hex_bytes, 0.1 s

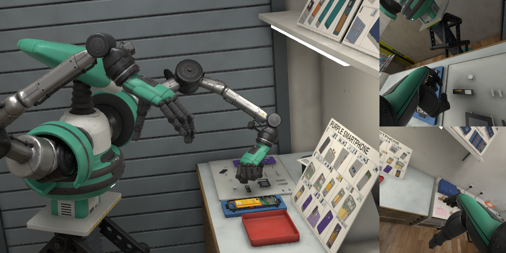R -87 350 1200, 0 100 0, 97 0 -25, 96, tips 15 -12 123, 21 106 124, 4 106 125, -13 107 122, -28 104 102. L 139 753 1916, 0 100 -1, 83 0 56, 9, tips 17 -29 107, 18 -64 108, 6 -43 74, -10 -40 66, -21 -39 59. Base. Camera 1650, -2 27 96, 100 9 0

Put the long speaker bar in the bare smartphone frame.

80080080080080080000080080080080080080080080080080080080080080080085D80F8107E97FA8DDE77800800800800800800800800800800800800800800800800800800
